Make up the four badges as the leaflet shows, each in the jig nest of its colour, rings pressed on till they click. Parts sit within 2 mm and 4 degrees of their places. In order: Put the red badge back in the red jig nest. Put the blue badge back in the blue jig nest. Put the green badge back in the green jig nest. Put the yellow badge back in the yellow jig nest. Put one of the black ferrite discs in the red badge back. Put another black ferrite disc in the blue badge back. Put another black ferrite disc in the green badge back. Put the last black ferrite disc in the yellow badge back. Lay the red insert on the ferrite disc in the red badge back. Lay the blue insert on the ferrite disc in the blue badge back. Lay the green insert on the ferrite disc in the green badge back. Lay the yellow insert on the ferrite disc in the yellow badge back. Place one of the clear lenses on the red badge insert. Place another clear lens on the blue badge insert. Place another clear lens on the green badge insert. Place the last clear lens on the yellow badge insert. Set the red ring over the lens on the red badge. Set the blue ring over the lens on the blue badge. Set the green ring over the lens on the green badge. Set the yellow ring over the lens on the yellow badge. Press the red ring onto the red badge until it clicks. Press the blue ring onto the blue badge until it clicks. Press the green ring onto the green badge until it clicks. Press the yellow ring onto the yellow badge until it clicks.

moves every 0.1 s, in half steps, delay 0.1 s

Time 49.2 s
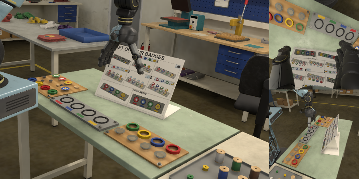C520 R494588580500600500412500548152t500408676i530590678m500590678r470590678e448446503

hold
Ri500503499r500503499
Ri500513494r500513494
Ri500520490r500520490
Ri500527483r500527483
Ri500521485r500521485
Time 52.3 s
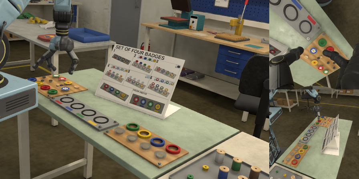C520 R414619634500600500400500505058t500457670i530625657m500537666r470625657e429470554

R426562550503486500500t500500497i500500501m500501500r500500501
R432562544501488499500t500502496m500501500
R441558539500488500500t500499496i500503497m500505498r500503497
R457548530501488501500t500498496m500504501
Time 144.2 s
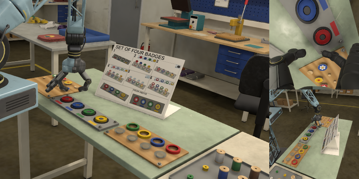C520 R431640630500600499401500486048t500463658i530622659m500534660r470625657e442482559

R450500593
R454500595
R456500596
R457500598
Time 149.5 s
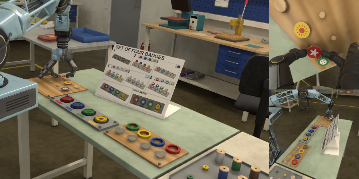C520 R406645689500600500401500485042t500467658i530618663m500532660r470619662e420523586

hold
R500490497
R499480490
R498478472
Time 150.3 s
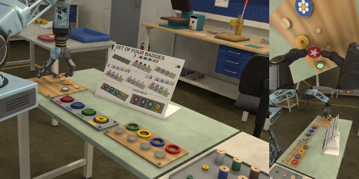C520 R407640673501600501401501485042t500467658i530616664m500532660r470618662e425505578

R516498397
R520498396
R527498398
R533500401
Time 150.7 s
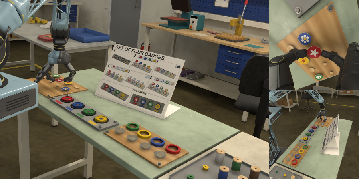C520 R411640651501600501401501486042t500467658i530616664m500532660r470618662e430489569

R537500402
R541500404
R543500405
R545502411
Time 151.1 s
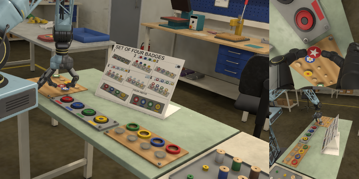C520 R420640629501600501401501486042t500467658i530616664m500532660r470618662e435479559

R545504419
R537508435
R528512454
R515514478
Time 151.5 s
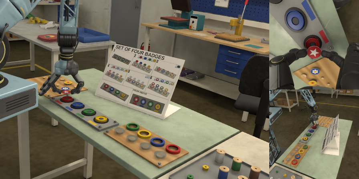C520 R428642615500600501401500486042t500467658i530616664m500532660r470618662e439475553

R506516492
R501514499
R500508500
hold
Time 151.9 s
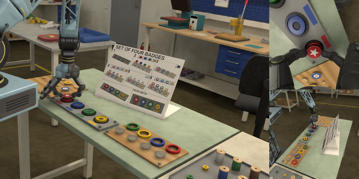C520 R429644614500600500401500486042t500467658i530616664m500532660r470618662e440476554

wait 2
Rt500501500i500502498m500499500
Rt500499500i500501500m500499500
Rm500501500
Rt500499500i500501499
Rt500499500i500499501m500502500
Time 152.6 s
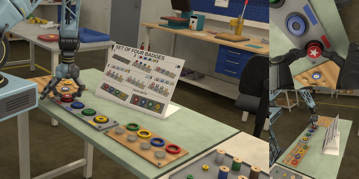C520 R429644614500600500401500486043t500466658i530616664m500532660r470618662e440476554

Rt500498500i500498502m500502500
Rt500496502i500499501m500504504
Rt500496503i500505496m500503503r500503498
Ri500507494r500505496
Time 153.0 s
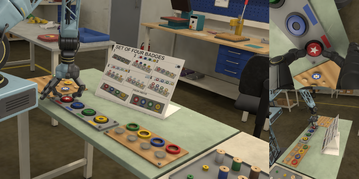C520 R429644614500600500401500486049t500463659i530615665m500536662r470618662e440476554

Rt500499501r500505496
Ri500505495
Rr500502498
hold
hold
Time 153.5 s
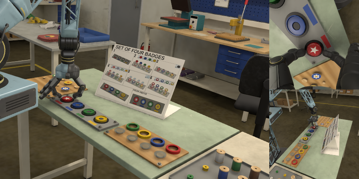C520 R429644614500600500401500486052t500462661i530619662m500536663r470624658e440476554

R500490500i500508493
R499482501t500501497i500506495m500498497
R493480512500506500500t500501500i500504496m500498500r500499501
R483486529500514500500t500501500i500499500m500499500r500497503
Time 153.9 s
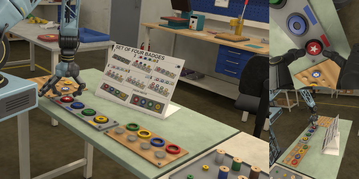C520 R429642614500600500401500486049t500462659i530624658m500535662r470624657e440475553

R474492554500518500500i500501499m500499500r500501500
R466494575500520500500i500499501m500499499r500499501
R466498589500524500500i500497502r500497502
R471500595500526500500i500496504r500496504
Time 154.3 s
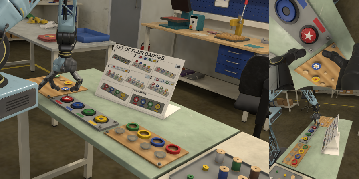C520 R423640627500600500400500501048t500463660i530623658m500534662r470623658e436477558

R483502587500526500500i500497503m500500499r500497503
R493504575501526501500r500497502
R498506554503526500500t500500499i500504496m500501499r500504496
R500506533501526499500t500500498
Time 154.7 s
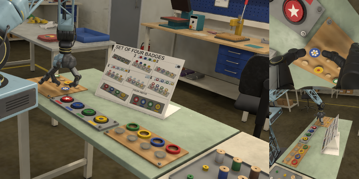C520 R420641646500600500403500523048t500463660i530620661m500534661r470619661e430487567

R501506518501524499500i500505496
R501504510501522499500i500503497
R501504504501520501500i500504496
R500502500501516501500i500502498
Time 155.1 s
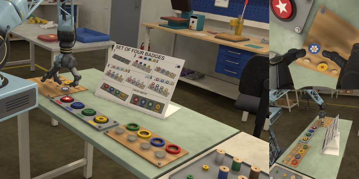C520 R419642649500600500408500540048t500463658i530623658m500535660r470624657e427489569

R501502499500508500500
hold
hold
R500502500
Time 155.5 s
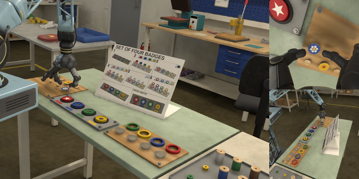C520 R420642649500600500410500543048t500463658i530625657m500535660r470624657e427489569

R501506499
R501510499
R501510499
R501510499
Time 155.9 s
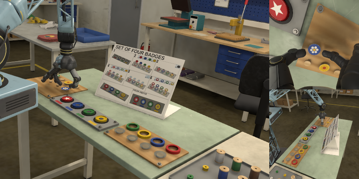C520 R420644649500600500410500543048t500463658i530625657m500535660r470624657e427490570

R500510500
R500510500
R500508500
R500508500
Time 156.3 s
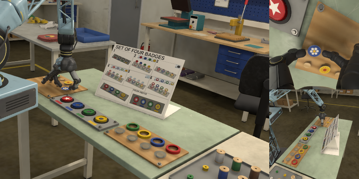C520 R420647649500600500410500543048t500463658i530625657m500535660r470624657e427492571

R500510500
R501510499
R501508499
R500506500
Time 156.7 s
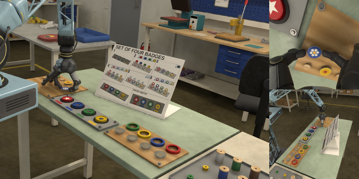C520 R420648649500600500410500543048t500463658i530625657m500535660r470624657e427493572

R500506500
R500500500
Rt500500501
Rt500501500
Rt500501500
Rt500500499
hold
Rm500499500
Rt500503500m500496500
Rt500504500m500495500
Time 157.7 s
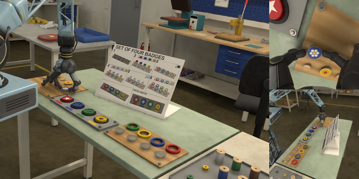C520 R420649649500600500410500543048t500463657i530625657m500534660r470624657e427493572

Rm500495500
Rm500499500
Rt500502500i500498502m500499499r500498502
Ri500496503r500496503
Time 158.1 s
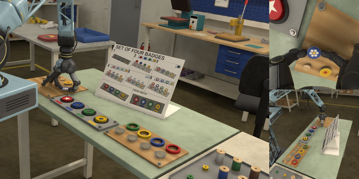C520 R420649649500600500410500543042t500466658i530624657m500531660r470624657e427493572

R500494500i500495504r500495504
R500488500i500496503r500496503
R500482500
R501478499
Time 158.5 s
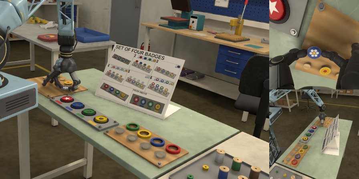C520 R420647649500600500410500543042t500467658i530619661m500532660r470619661e427492571

R501482499
Ri500499501r500499501
hold
hold
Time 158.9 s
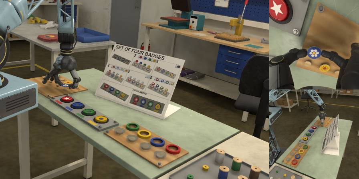C520 R420644649500600500410500543042t500467658i530619662m500532660r470618662e427490570

R499490496500494500500
R502480490500488500500
R507480472500486500500
R513484449500484500500
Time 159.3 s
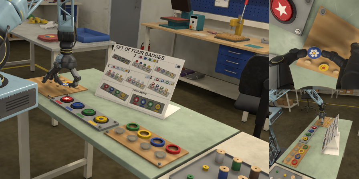C520 R420642646500600500407500537042t500467658i530618662m500532660r470618662e428487568

R521488426500480500500
R530494409500478500500
R536498404500478500500
R543498405499476501500
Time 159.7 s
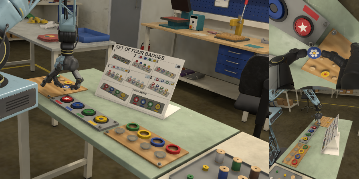C520 R425640630500600501403500523042t500467658i530618662m500532660r470618662e432480561

R548500405499476501500
R553500407499476501500
R552502413499478499500
R551504420499478499500
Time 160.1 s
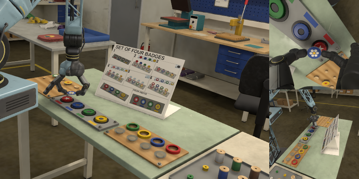C520 R436640610500600501400500505042t500467658i530618662m500532660r470618662e441472550

R543508438499480501500
R534512454499482501500
R518516475500484500500
R504516493499488499500
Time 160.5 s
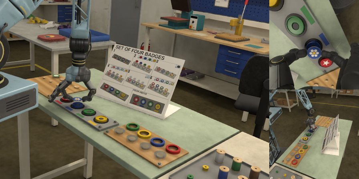C520 R445643597500600501401500488042t500467658i530618662m500532660r470618662e449471543

R500514500499494499500
R500508500
R501502499500500500500
hold
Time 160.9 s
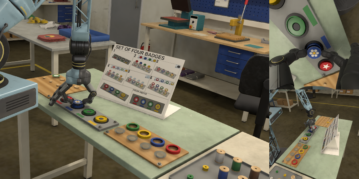C520 R445645597500600500401500486042t500467658i530618662m500532660r470618662e449472544

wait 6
Rt500501500m500499500
Rt500499500m500499500
Rm500501500
Rt500499500
Rt500499500m500502500
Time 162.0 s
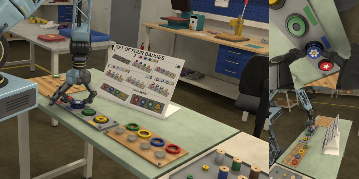C520 R445645597500600500401500486043t500466658i530618662m500532660r470618662e450472544

Rt500498500m500502500
Rt500496502m500504504
Ri500503498m500503503r500503498
Ri500504496r500505496
Ri500504496r500505496
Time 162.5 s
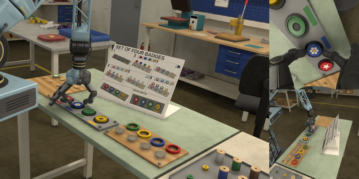C520 R445645597500600500401500486051t500463659i530621661m500537663r470620661e450472544

Rt500499501i500503497
Rt500499501i500503498
Rr500501499
hold
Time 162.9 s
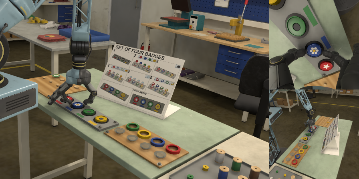C520 R445645597500600500401500486052t500461661i530625657m500537663r470624658e450472544

hold
R500490500
R497480503t500502497m500498497
R487478515t500502499i500499501m500498500r500499501
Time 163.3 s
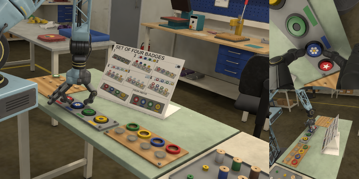C520 R445643597500600500401500486052t500461661i530625657m500536663r470624657e449471543

R475486532t500501498i500500499m500499499r500501500
R460494557500502500500t500500501i500499500m500499500r500499501
R448496573i500499501r500497503
R441496586500502500500t500500501i500501499
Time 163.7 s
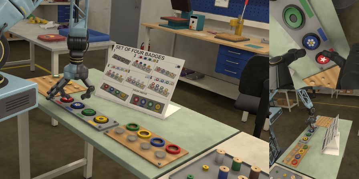C520 R438640606500600500401500487049t500463659i530620661m500535662r470623658e445472548

R439498590t500501500i500505496r500502498
R440500594500502500500t500501498m500500498r500503497
R443500594r500503497
R443500594501504499500r500504496
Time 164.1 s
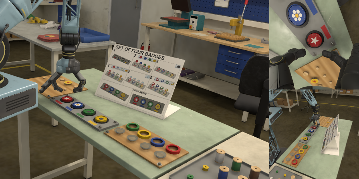C520 R425640626500600499401500488047t500463659i530624658m500534660r470621660e438480558

R445500596
R446500597501502501500
R450500599501502501500r500505496
R453500599501504499500
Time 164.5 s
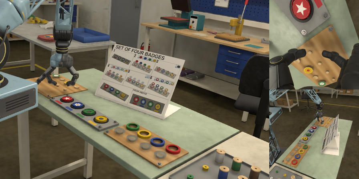C520 R413640647500600499400500490047t500464658i530624657m500534660r470622660e431490569

R453500602r500503498
R457500603503502500500
R463500604503502500500
R467500599503502500500
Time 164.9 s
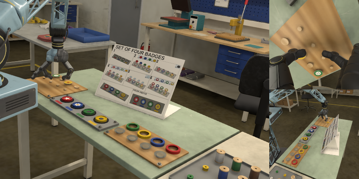C520 R404640667500600499400500492048t500464658i530624657m500534660r470625656e424501577

R469502598503502500500
R476502588501504499500
R482504577
R487506565503502500500
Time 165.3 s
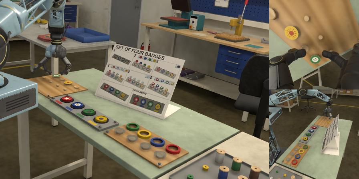C520 R397640690500600499400500494048t500464658i530624657m500534660r470624658e413525587

R491508549
R498506532
R498506518501502499500
R498504510
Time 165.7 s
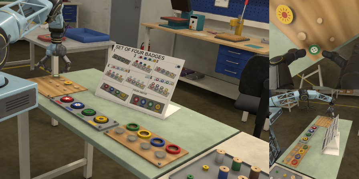C520 R395642700500600500400500495048t500464658i530624657m500534660r470624658e407537590

R500504506
hold
hold
hold
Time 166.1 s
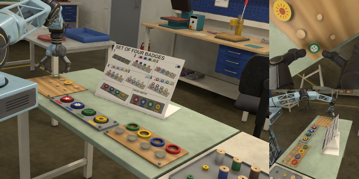C520 R395642701500600500400500496048t500464658i530624657m500534660r470624658e406538591

hold
R500500500
R500504500
R500508497
R499510496
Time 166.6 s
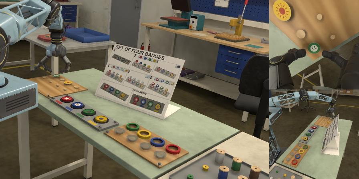C520 R395643701500600500400500496048t500464658i530624657m500534660r470624658e406538591

R500510497
R499510499
R500512500
R500510500
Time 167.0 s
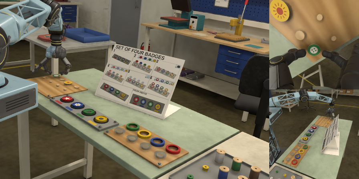C520 R394645700500600500400500496048t500464658i530624657m500534660r470624658e406539591

R500510500
R500510500
R501512499
R501510499
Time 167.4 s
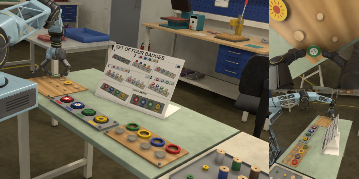C520 R394648700500600500400500496048t500464658i530624657m500534660r470624658e406541591

R500506500
R500504500
R499504499
R500500500m500500501
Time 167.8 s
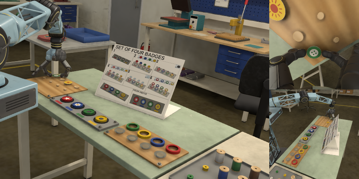C520 R395649700500600500400500496047t500464658i530624657m500534659r470624658e406542591

Rt500499501
Rm500501501
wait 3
Rt500502500m500498500
R499500499t500505500m500495500
hold
Rm500495500
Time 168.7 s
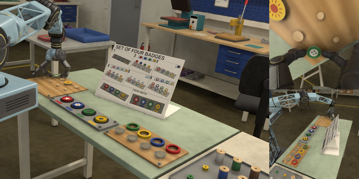C520 R394649700500600500400500496045t500465658i530624657m500532660r470624658e406542591

Rt500502499i500499501m500499499r500500499
Ri500498502r500499501
R501500499r500499501
R501492499i500498502
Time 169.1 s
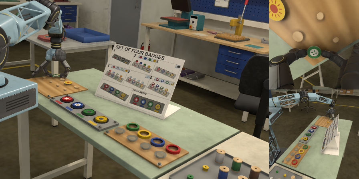C520 R394649700500600500400500496042t500467658i530623658m500532660r470621660e406542591

R500484500
R500478500
R500480500i500499501m500498500r500499501
R501486499
